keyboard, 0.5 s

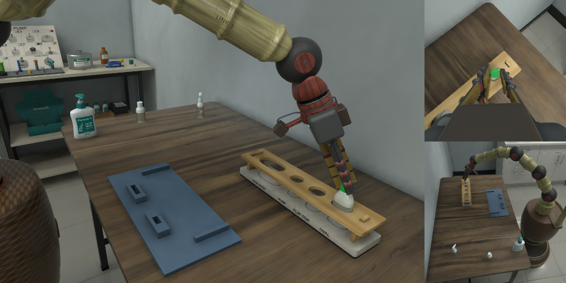R 290 334 545, 47 88 -6, -11 -1 -99, 23. Base. Camera 465, 1 41 91, 100 -2 0

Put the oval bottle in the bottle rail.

> f5 x4
